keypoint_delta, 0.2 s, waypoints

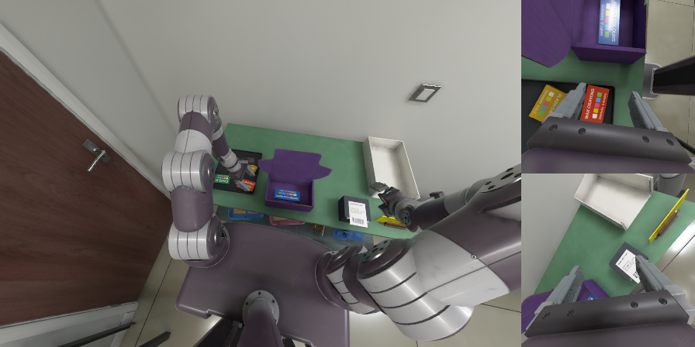R 443 579 251, 26 77 58, 57 36 -74, 94. L -59 762 417, 45 88 -13, -27 -1 -96, 77. Base. Camera 1707, 0 85 52, 100 0 0

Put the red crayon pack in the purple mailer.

R500500500499500500499500499 L470519528496500497501500496 B500500500
